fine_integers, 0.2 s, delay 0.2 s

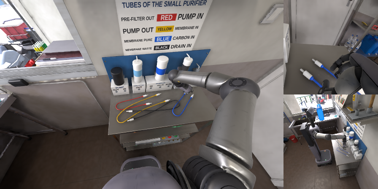R 526 -386 83, 35 -28 -89, -67 -74 -3, 15, tips 14 20 90, 14 58 92, 6 37 63, -9 34 56. Base. Head -8 52. Camera 125 -13 606, 61 -8 -79, -14 -99 0
52609,-38608,8332,27308,-10719,6622,1459,1403,2037,9040,1427,5819,9183,553,3693,6279,-852,3363,5566,0,0,0,-1395,9077

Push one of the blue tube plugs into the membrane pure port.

53908,-40894,3709,26068,-11616,6742,1443,1407,2030,9041,1427,5833,9190,554,3694,6269,-893,3370,5639,-4,15,1,-1380,9069
